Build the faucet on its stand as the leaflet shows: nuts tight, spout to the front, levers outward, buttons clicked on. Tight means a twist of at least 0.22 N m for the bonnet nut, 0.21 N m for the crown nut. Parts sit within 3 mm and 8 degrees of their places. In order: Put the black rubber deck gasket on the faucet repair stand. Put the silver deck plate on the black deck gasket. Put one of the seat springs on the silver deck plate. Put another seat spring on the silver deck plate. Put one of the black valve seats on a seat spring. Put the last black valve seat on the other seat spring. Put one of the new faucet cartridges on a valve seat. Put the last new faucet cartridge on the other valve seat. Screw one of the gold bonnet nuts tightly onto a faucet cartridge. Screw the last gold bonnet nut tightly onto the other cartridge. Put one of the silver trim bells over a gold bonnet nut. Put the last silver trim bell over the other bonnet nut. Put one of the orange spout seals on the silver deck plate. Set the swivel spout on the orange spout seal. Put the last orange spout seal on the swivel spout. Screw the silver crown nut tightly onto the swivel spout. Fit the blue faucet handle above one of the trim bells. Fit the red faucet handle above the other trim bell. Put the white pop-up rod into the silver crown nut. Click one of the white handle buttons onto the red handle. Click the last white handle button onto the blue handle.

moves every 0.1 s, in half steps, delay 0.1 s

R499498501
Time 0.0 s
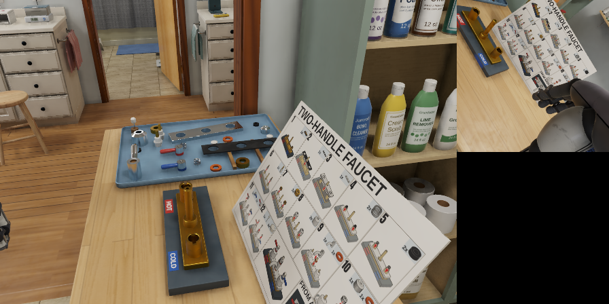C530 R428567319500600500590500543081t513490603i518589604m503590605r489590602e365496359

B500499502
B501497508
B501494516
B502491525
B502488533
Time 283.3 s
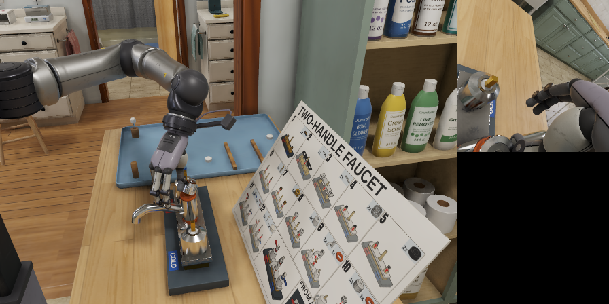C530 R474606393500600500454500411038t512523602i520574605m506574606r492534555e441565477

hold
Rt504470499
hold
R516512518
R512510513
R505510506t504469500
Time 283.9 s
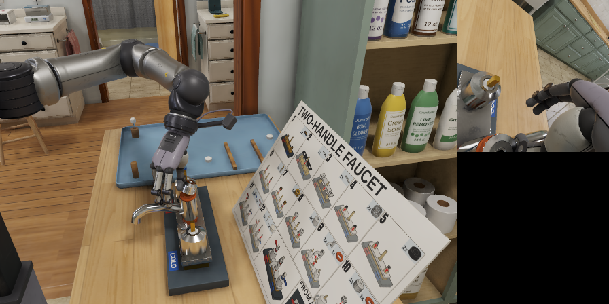C530 R474606393500600500455500411036t511525601i520574605m506574606r492534555e441565477

R501508501
R497508497
R495508494
R493506493
R490506492
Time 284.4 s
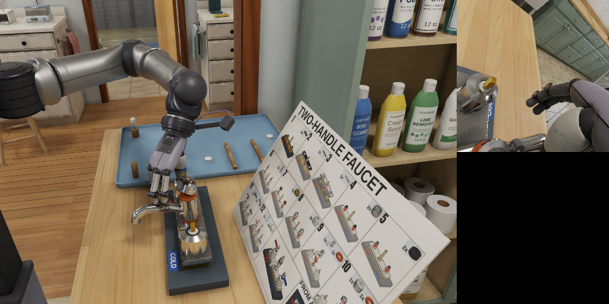C530 R473606391500600500455500411046t512515602i520574605m506574606r492534555e442565477

R489504491t499480499
R489500491t503482499
R489492491t501485498
R492474497t499488498
R494456500t500491498
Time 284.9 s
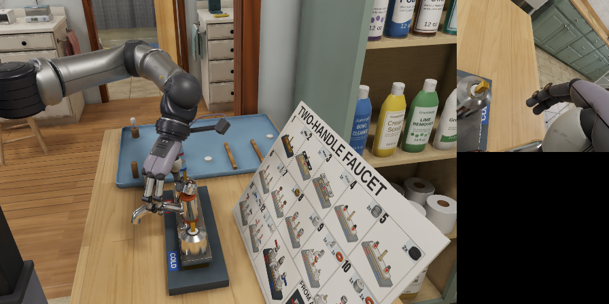C530 R471606388500600500455500411060t513501602i520574605m506574606r492534555e443564476

R498456504500488500500t502494499
R501464507500476500500t502503502
R504478510500464500500t501510504
R505488512499458499500t499511503
R506496513499454499500
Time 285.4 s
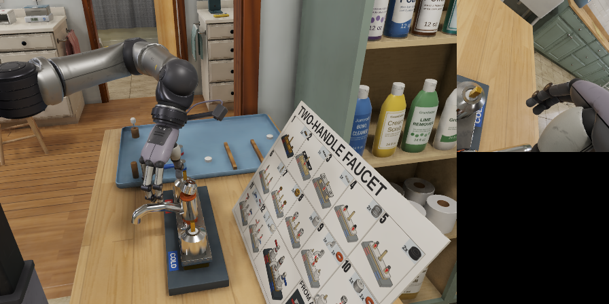C530 R471599389500600500466500406061t514500604i520574605m506574606r492534555e441562478

R508498512500454500500
R506500513500454500500t499501500
R509498513500454500500e478488520
R508500515500454500500
R508500515500454500500
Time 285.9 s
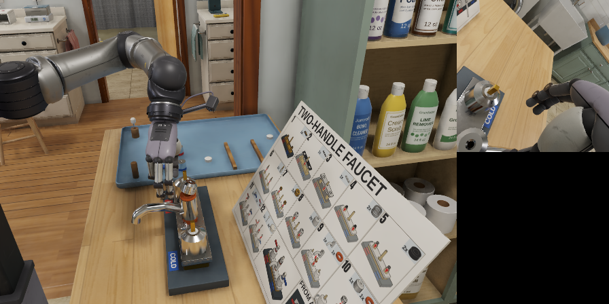C530 R473599392500600500496500400056t513505604i520574605m506574606r492534555e437559481

R506500513500454500500
R508498512499454499500
R508498512499454499500
R508498512499454499500
R506500513500454500500
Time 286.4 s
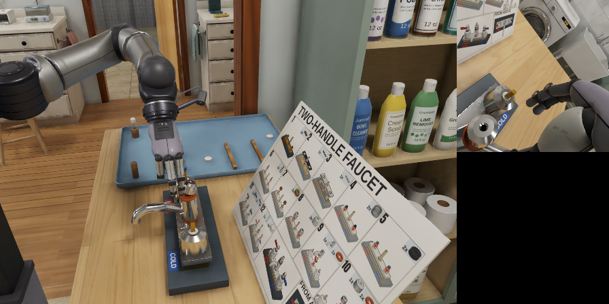C530 R475599394500600500527500404056t513505604i520574605m506574606r492534555e433554483

R506500513500454500500
R506498513500454500500
R506498513500454500500
R508498512500454500500
R508500512500452500500
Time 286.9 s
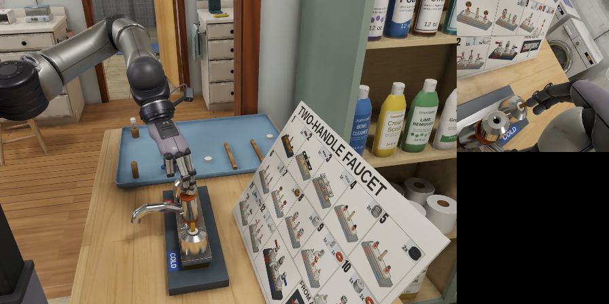C530 R477599397500600500554500416056t513505604i520574605m506574606r492534555e432548482

R509500513500452500500
R506500513500454500500
R506498513499458499500e508492488
R505500512500462500500e509496492
R504498507499472499500
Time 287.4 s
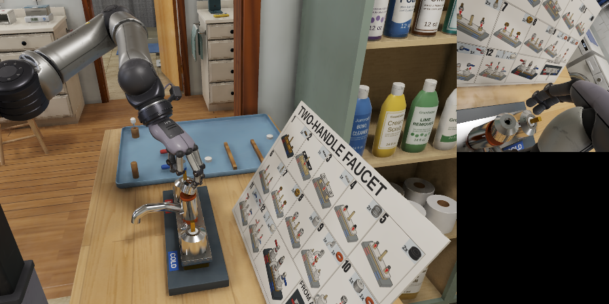C530 R478600399500600500577500436056t513505604i520574605m506574606r492534555e433545480

hold
hold
hold
hold
hold
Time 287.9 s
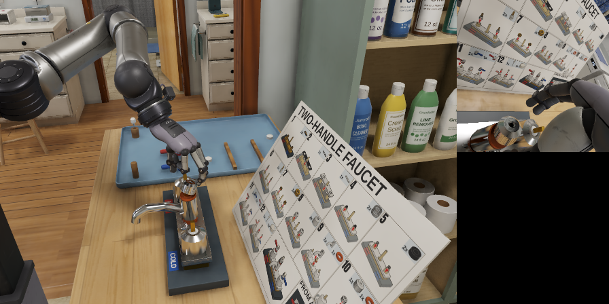C530 R479600400500600499583500444056t513505604i520574605m506574606r492534555e434545480

R499502501497506503500t500506500i500496500m499495500
R500504503493510507500
R501504504490514509500i500495500m500495500
R504504504487516512500t500502500i500499500m500499500
R503504503485518511500t500507500i500497500m500496499
R503506503484520512500t500502500i500498500m500498499
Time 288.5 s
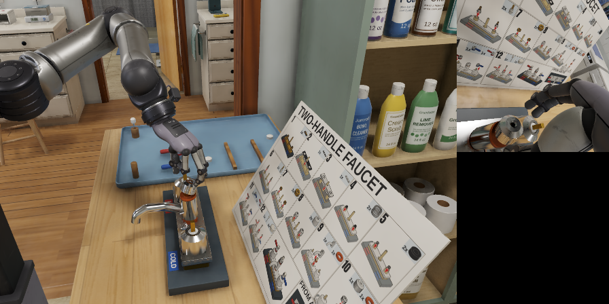C530 R479600400495600494578501438045t513511604i520569605m505569606r492534555e432547482

R503506503484520512500t500509499i499495499m500495499r500500499
R503506503485520513500t500497500i500499500m500501500r500500501
R504506502485518513500
R504506502488518514500r500500501
R504506502488518514500
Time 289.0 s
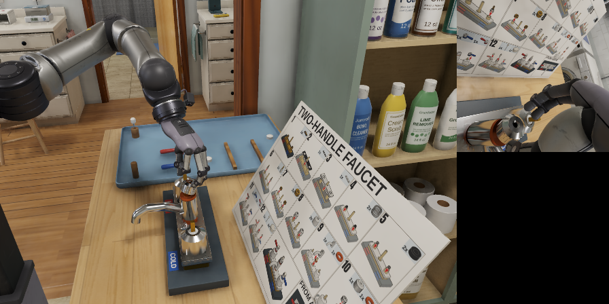C530 R480602400485598486570500428041t513513604i520567605m505567605r492534556e430553485

R503506503488520514500
R503506503487520515500
R503506503488520516500
R503508503489518515500
R501512501491516514500
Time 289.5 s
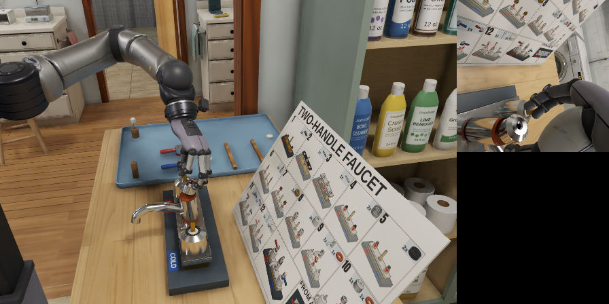C530 R481603401474595481560500420043t513511604i520567605m505567605r492534556e431560486

R496520498
R492526494
R490522495
hold
hold
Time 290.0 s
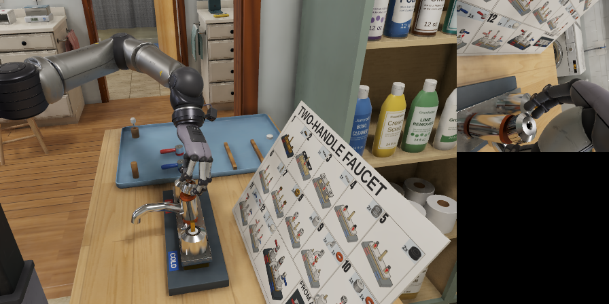C530 R480607400468592479555500417043t513511604i520567605m505567605r492534556e432562485

R497500500
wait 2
R499498499t500506500i500495500m500496500
R499498496
Ri500495500m500496500
Rt500504500i500494500m500496500
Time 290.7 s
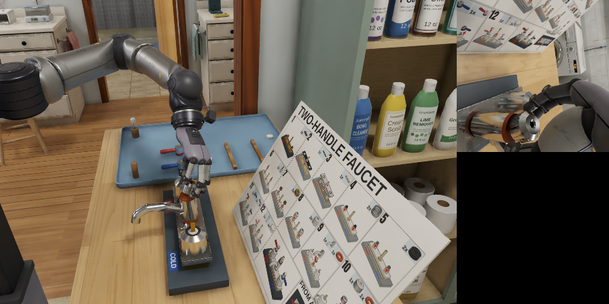C530 R480608400468592479555500417035t513516604i520563606m505564605r492534556e432562485

R497498500503500494500t500504500i500494500m500496500
R494496500508500488500i500494500m500496500
R493494498514500479500t500504500i500494500m500496501
R492494497518500473500t500499500i500499500m500496501e497466497
R489494497521500467500m500495500e496464498
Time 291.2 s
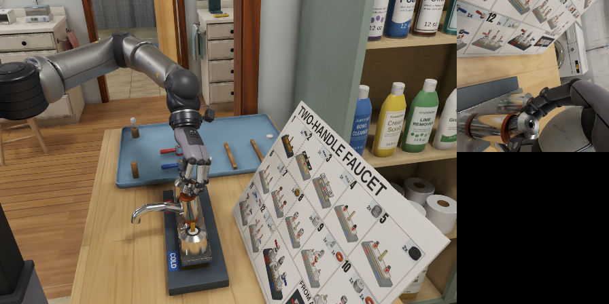C530 R480607400474595483555501417026t513519605i521557606m505559605r492534556e432559485

R489494497523500463500m500494500e496458496
R487492495523500463500t500506499i499495499m500497499
R489494497521500467500t501514497i499491498m500494497r500500498
R492492497517502474500t502520495i498488497m500491496
R493490498512500481500t502520494i498487496m500490495r500500497
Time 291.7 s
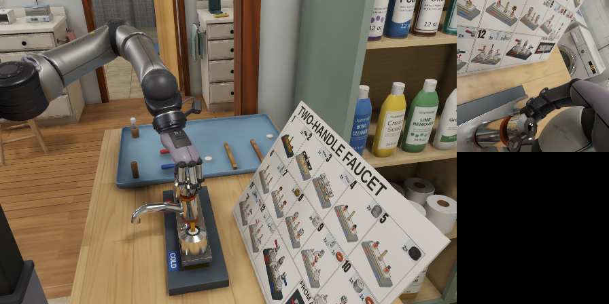C530 R479607399496600498556501417023t513520604i520556606m505556606r492534555e432551483

R494488500508492488500m500490496
R496486498505480493500t501514497i499491498m500493498r500500498
R497484500501466499500r500500498
R497482500500458500500r500500498
R497482500499454499500i498491497r500500498
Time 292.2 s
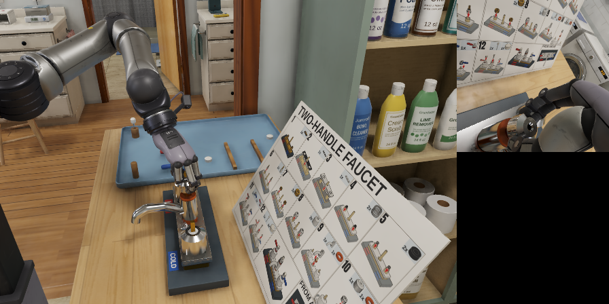C530 R479605399502600503564501423023t513520604i521555606m506556606r492534551e433548482

R497484500499454499500
R497488500499466499500t501516496m499493497r500500498
Rt502518495i498490497m499492497r500501498
Rt502520494m499491496
Rt502521493i498489496r500501498
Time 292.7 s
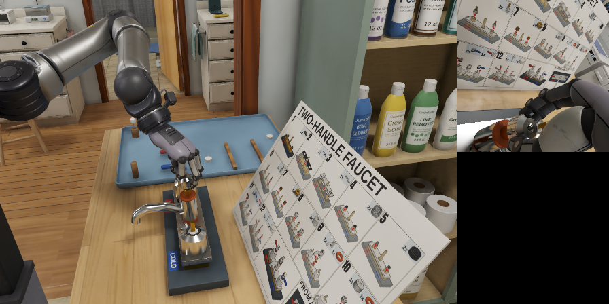C530 R479602399502600502580500440022t512520605i520554606m505555605r492535549e435547480

Rt502521494
Rt502520494r500501499
R500498500501500501500
R501500501500500506500
R501502501499500511500
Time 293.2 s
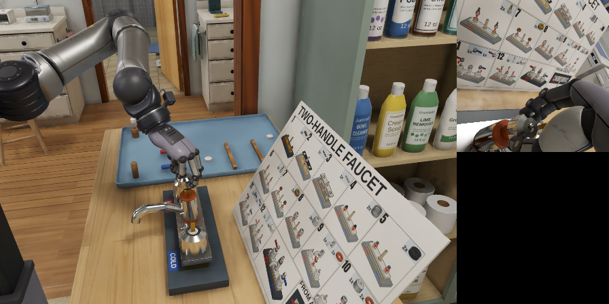C530 R479602399502600503580500441022t512520604i520554605m504555605r492536547e435547479

R501506501499500514500
R501508501499500514500
R501508501
R500508500
R499508501500500503500
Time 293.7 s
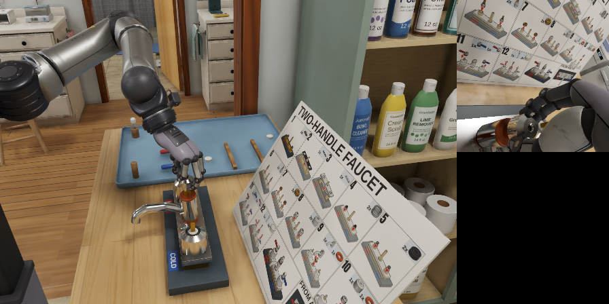C530 R479604399494600502580506441022t512520604i520554605m504555605r492536547e436548479

R497508500
R499508501
R499508501
hold
hold
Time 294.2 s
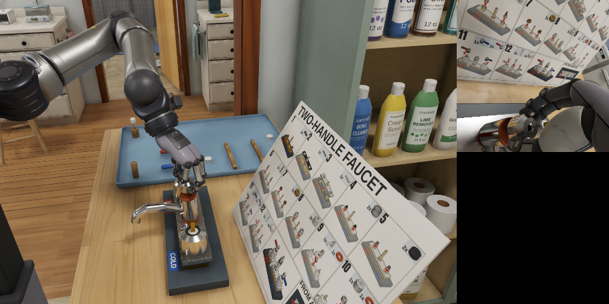C530 R479606399493600502580507441022t512520604i520554605m504555605r492536547e437548479

hold
hold
hold
R496500501500514500500
R496502501500528500500
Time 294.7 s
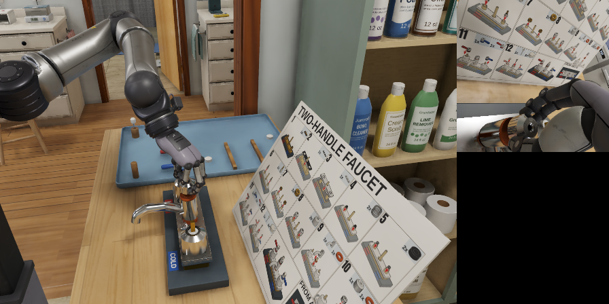C530 R479606399493600502580507440022t512520604i520554605m504555605r492536547e436548479

R497502500500550500500
R497502500500568500500
R497502500500582500500e489534521
R497502500497592500500i498488496m501492497
R496502498497596500500
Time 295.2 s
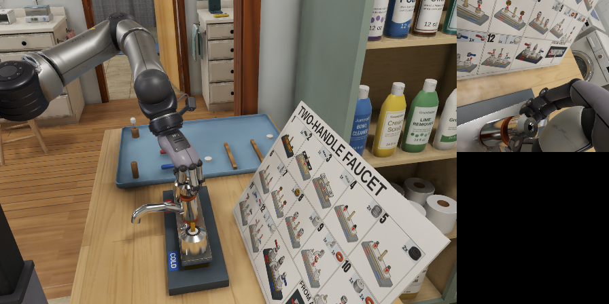C530 R479607399494600505553508416022t512521604i520555605m504556605r492536547e434552482

R496500498497598500500
R494500500499594501500
R494500500499586501500
R494500500499562501500
hold
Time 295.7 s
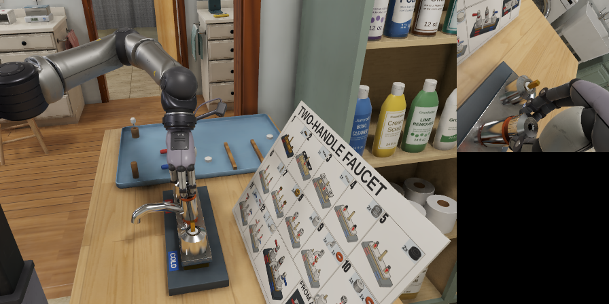C530 R479607399497600507496507400022t512521604i521555605m506557605r492536547e437560481

hold
hold
hold
hold
R496500501501526499500e510516493
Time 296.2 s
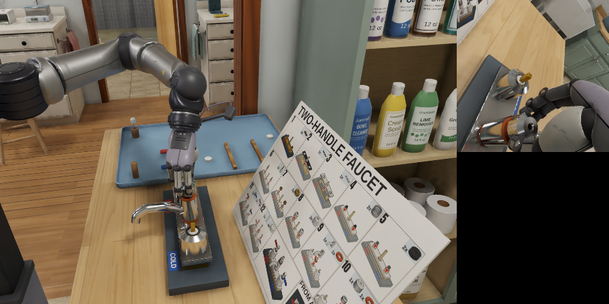C530 R479607399498600507485506401022t512521604i521555605m506556605r492536547e438561481

R496500501501554499500
R494500500501584499500
R494500500500598500500
R494500500500600500500
R493498501499592501500
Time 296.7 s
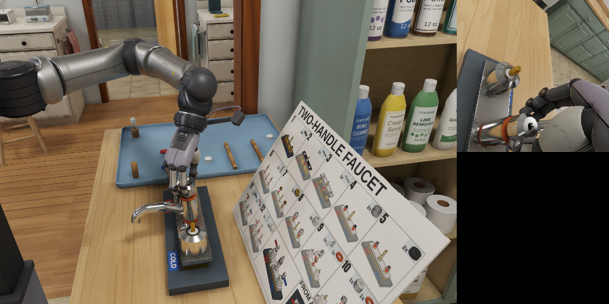C530 R479607399501600508447507415022t512521604i521555605m506556605r492536547e444564475

R493496501500570500500
R496496501500546500500
R496494501
R496494501500512500500
Rt503520494i497487496m499492498
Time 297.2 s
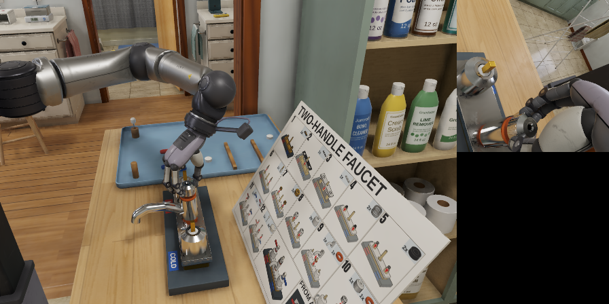C530 R479607399503600506419506441022t512520604i521555605m506556605r492536547e448565470

R496494501
hold
hold
R494494500t501511498i499493499m500496499
R493494498t499500500i501500500m501500500
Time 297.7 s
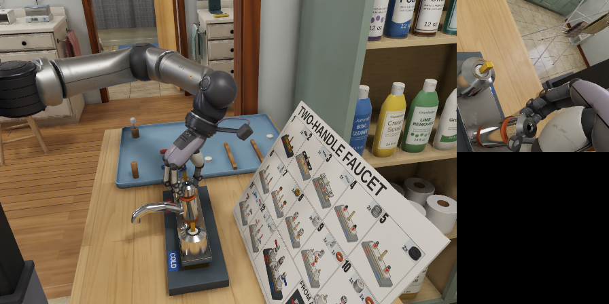C530 R479607399503600506418506443022t513520604i520555606m505555606r492536547e448565470

R492496494499500501500t500499500i500501500m500502500
R491496490496500501500t500498500i500503500m500503500
R488498484494500503500t500498500i500505500m500505500
R487498480494498503500t500496499i500509499m500509499r500499502
R480498475494498503500t500488499i500516500m500515500r500499504
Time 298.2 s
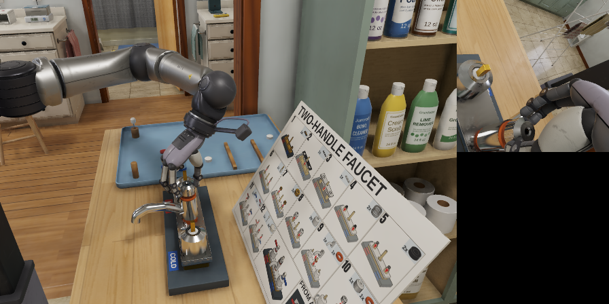C530 R478607397502600504418504443034t512512605i520559606m505559606r492536547e448565469

R474500472494500503500t501490499i500514500m500513500r500499504
R469500474494500503500t501493499r500499505
R466500480t501498500r500499504
R465498488497500503500t499502500r500499504
R465498494t498506501
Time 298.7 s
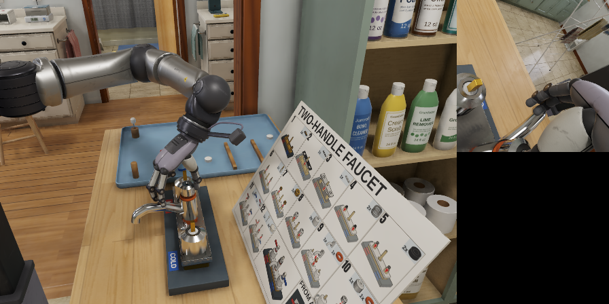C530 R474607393501600501418501442066t517495604i520574606m505573606r492534554e448565469

R469498501t494509501
R473498511t491511501
R483500520t490512501
R493500528t486512500
R506502533t483508500
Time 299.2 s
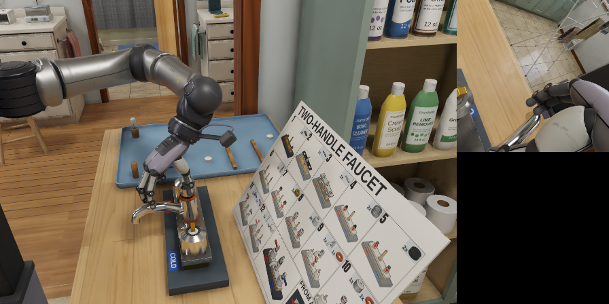C530 R470607392500600500417500444058t527503604i520574606m505574606r492534555e447565471

R514502533t480504500
R521502529t479497500
R527504524t477489500
R529506514t481481499
R528506504t487475500
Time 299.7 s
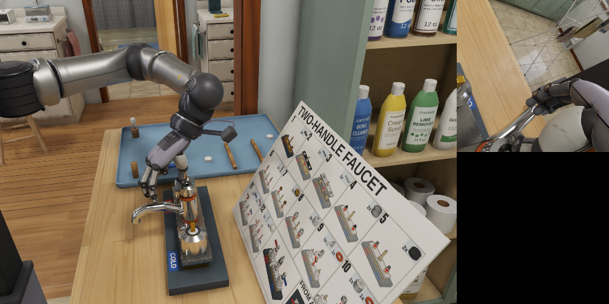C530 R472606396500600500418500443037t505524602i520574606m505574606r492534555e447565471

R517504489t495475499
R502500482t505485500
R485496478t513500502
R480498481t514506503
R477498483t512509503
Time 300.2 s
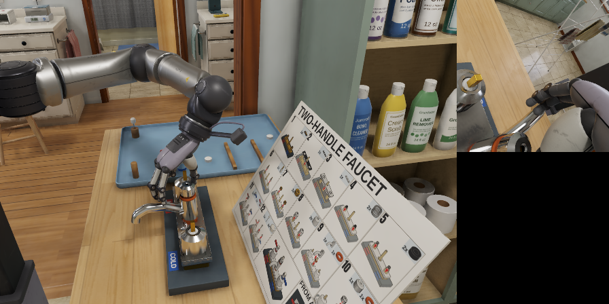C530 R474607394500600501418500442065t502496602i520574606m505574606r492534555e448565470

R471498483t512512502
R468498486t511516502
R466498490t510520501
R470500497t505524501
R476500506t498526500
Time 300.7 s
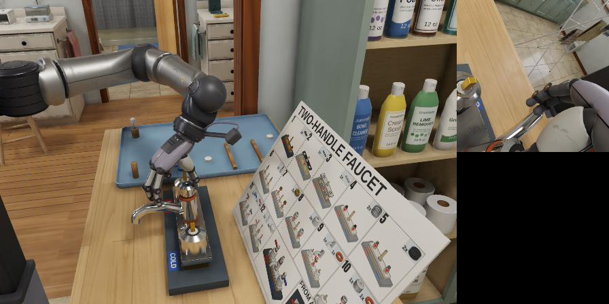C530 R472607393500600500418500442067t525494603i520574606m505574606r492534555e448565470

R489500521t490521499
R507500531t489510499
R521502526t491501500
R526502520t491494501
R526502511t492486502
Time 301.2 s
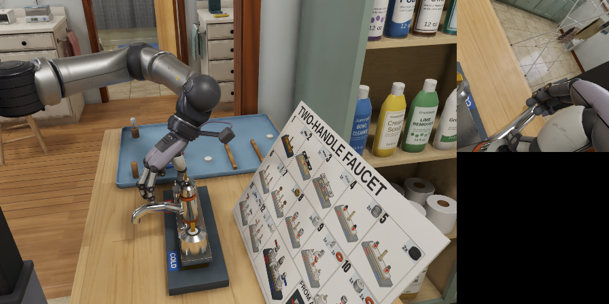C530 R471607395500600500418500443034t516527601i520574606m505574606r492534555e446565472

R527502506t494480503
R524504500t497474503
R520506492t501469503
R513506488t504465502
R508508482t510463501
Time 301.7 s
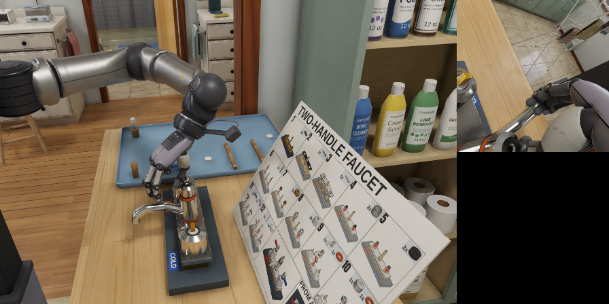C530 R472606395500600500418500443037t501524602i520574606m505574606r492534555e448565470

R499508482t516465499
R488504478t522478498
R475500482t515493499
R469496493t502511503
R474496504t496518504
